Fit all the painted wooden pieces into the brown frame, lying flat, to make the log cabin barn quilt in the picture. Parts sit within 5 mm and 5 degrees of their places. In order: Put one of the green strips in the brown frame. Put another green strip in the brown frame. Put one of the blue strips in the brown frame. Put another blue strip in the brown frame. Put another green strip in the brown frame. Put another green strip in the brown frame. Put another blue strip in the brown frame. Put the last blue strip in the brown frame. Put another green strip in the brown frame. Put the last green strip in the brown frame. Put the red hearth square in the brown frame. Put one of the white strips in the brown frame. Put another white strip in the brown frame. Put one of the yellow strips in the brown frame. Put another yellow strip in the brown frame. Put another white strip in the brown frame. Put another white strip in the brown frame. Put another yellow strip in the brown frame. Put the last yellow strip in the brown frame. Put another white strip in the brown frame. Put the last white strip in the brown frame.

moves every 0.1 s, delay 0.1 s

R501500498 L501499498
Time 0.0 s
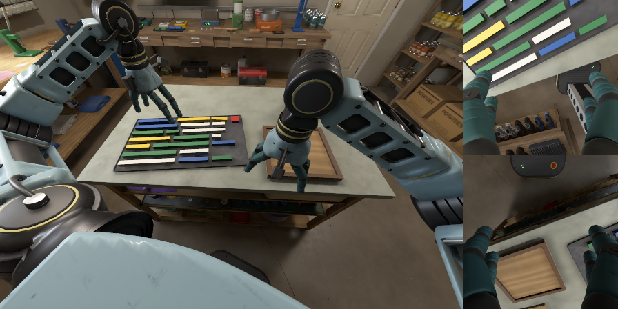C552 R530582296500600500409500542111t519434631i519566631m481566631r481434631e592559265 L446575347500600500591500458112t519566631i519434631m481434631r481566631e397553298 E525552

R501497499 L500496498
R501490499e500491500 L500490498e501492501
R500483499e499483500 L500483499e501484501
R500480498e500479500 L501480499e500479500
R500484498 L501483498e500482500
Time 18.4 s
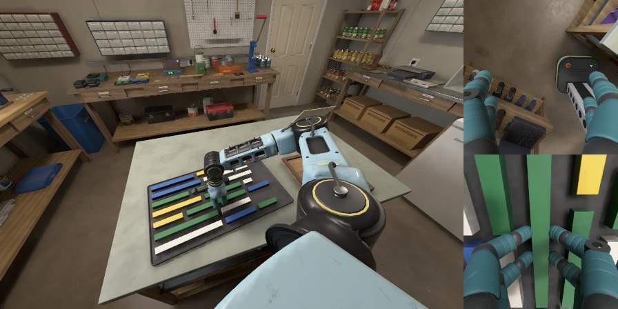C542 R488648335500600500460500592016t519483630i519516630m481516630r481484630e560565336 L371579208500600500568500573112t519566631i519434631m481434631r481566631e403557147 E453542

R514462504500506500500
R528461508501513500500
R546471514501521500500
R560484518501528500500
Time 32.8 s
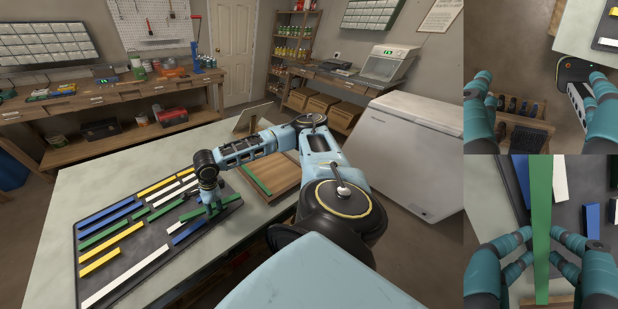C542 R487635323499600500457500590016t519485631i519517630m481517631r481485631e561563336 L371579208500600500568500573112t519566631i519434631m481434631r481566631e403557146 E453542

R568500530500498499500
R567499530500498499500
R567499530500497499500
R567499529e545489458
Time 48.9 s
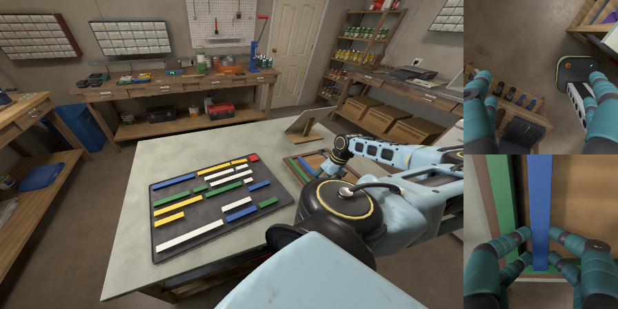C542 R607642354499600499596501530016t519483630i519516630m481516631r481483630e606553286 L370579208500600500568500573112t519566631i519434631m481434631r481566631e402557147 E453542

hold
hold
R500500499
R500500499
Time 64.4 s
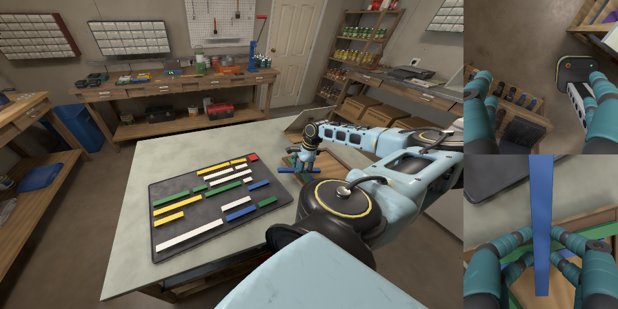C542 R585635368500600500499500600016t519485630i519517630m481517630r481485631e602553300 L370579208500600500568500573112t519566631i519434631m481434631r481566631e402557147 E453542

R570499486500487500500e508504479
R570500486500487499500
R570500486500487499500
R570500486500487499500
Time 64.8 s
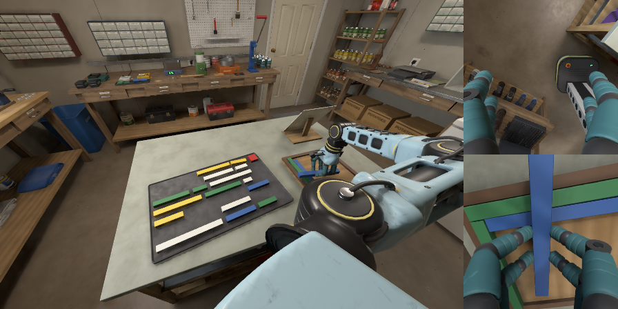C542 R607635364499600500485500599016t519485630i519517630m481517630r481485631e605554293 L370580208500600500568500573112t519566631i519434631m481434631r481566631e402557147 E453542

R567503487500487499500
R552514489500490499500
R535525492500493499500
R516528495
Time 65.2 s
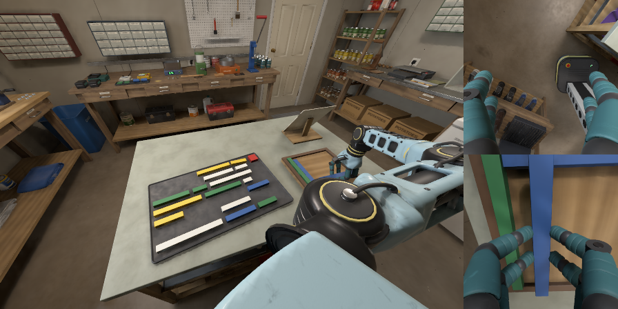C542 R626638360499600500472500596016t519485630i519517630m481517630r481485631e605556291 L370580208500600500568500573112t519566631i519434631m481434631r481566631e402557147 E453542

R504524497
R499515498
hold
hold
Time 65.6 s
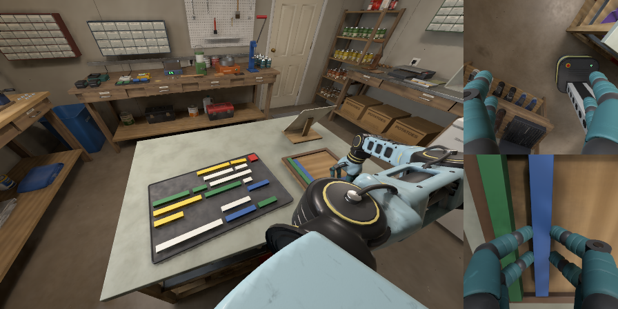C542 R629645359500600499470501595016t519485630i519517630m481517630r481485631e605559293 L370580208500600500568500573112t519566631i519434631m481434631r481566631e402557147 E453542

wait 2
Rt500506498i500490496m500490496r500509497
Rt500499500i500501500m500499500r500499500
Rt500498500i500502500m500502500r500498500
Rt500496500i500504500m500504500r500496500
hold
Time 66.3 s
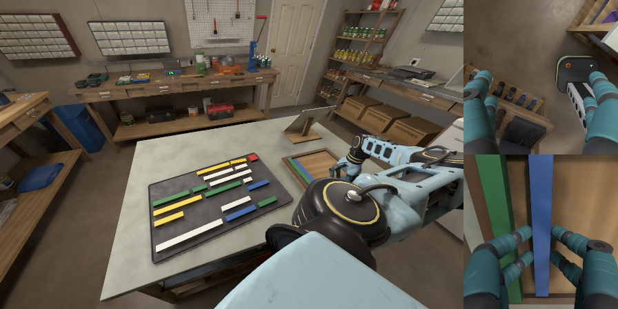C542 R628645359500600500470500595020t519483631i519519631m481519631r481483631e605560293 L370580208500600500568500573112t519566631i519434631m481434631r481566631e402557147 E453542

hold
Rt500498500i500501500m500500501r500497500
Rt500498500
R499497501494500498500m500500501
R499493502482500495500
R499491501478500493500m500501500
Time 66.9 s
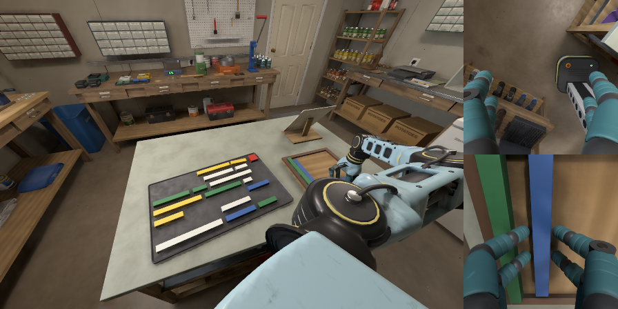C542 R628645359501600499470501595026t519479631i519522631m481521631r481479631e604560294 L370580208500600500568500573112t519566631i519434631m481434631r481566631e402557147 E453542

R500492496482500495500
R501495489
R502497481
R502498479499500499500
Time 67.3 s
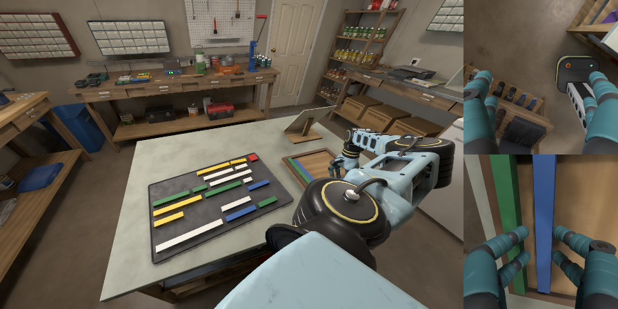C542 R629643358506598479471521593027t519478631i519522631m481522631r481478631e600559303 L370580208500600500568500573112t519566631i519434631m481434631r481566631e402557146 E453542

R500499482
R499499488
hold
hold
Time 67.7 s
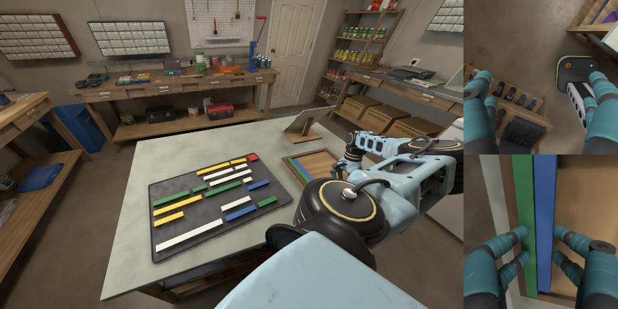C542 R629643353507597479471522593027t519478631i519522631m481522631r481478631e602557299 L370580208500600500568500573112t519566631i519434631m481434631r481566631e402557147 E453542

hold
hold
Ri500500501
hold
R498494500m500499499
